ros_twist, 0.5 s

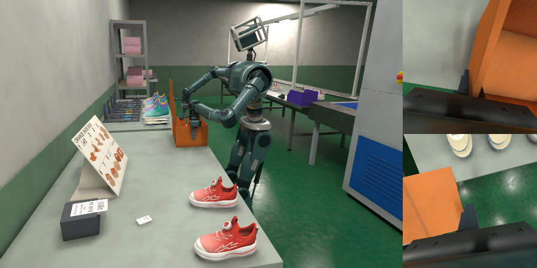R 419 -477 65, 15 -7 -99, 1 -100 7, 0. L 407 102 66, 3 0 -100, 1 -100 0, 6. Base. Camera 616 1682 587, -15 -94 -30, -99 16 1

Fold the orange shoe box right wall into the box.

right_twist: {linear: {x: -0.016, y: 0.018, z: -0.116}, angular: {x: 0.02, y: 0.00, z: 0.00}}
right_gripper: {position: 0.000}
left_twist: {linear: {x: 0.000, y: 0.000, z: 0.000}, angular: {x: 0.00, y: 0.00, z: 0.00}}
left_gripper: {position: 0.000}
cmd_vel: {linear: {x: 0.000, y: 0.000}, angular: {z: 0.000}}
